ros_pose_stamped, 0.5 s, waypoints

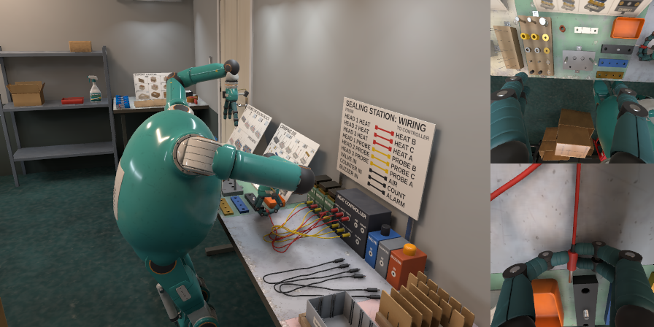R 359 17 5, 0 -1 -100, -100 1 0, 6, tips 0 -12 127, 12 11 129, -12 11 129. L 300 360 337, 0 0 -100, 0 -100 0, 126, tips 0 75 145, 12 -74 147, -12 -74 147. Base. Camera -164 -1268 733, 29 89 -34, 95 -31 1
right_pose: {position: {x: 0.3595, y: 0.0175, z: 0.0049}, orientation: {x: 0.702, y: -0.712, z: 0.006, w: 0.005}}
right_gripper: {position: 0.0061}
right_thumb: {thumb_x: 0.0000, thumb_y: -0.0121, thumb_z: 0.1272}
right_index: {index_x: 0.0115, index_y: 0.0110, index_z: 0.1294}
right_middle: {middle_x: -0.0115, middle_y: 0.0112, middle_z: 0.1293}
left_pose: {position: {x: 0.3001, y: 0.3602, z: 0.3367}, orientation: {x: 1.000, y: 0.001, z: 0.000, w: 0.001}}
left_gripper: {position: 0.1261}
left_thumb: {thumb_x: 0.0000, thumb_y: 0.0751, thumb_z: 0.1454}
left_index: {index_x: 0.0115, index_y: -0.0740, index_z: 0.1466}
left_middle: {middle_x: -0.0115, middle_y: -0.0740, middle_z: 0.1466}
base: {forward: 0.0000, left: 0.0000, turn_left: 0.000}

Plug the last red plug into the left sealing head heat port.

right_pose: {position: {x: 0.3606, y: 0.0187, z: 0.0477}, orientation: {x: 0.660, y: -0.751, z: 0.008, w: -0.005}}
right_gripper: {position: 0.0000}
right_thumb: {thumb_x: 0.0000, thumb_y: -0.0021, thumb_z: 0.1222}
right_index: {index_x: 0.0115, index_y: -0.0001, index_z: 0.1252}
right_middle: {middle_x: -0.0115, middle_y: 0.0012, middle_z: 0.1253}
left_pose: {position: {x: 0.3000, y: 0.3602, z: 0.3364}, orientation: {x: 1.000, y: 0.001, z: 0.000, w: 0.001}}
base: {forward: 0.0001, left: 0.0000, turn_left: 0.000}
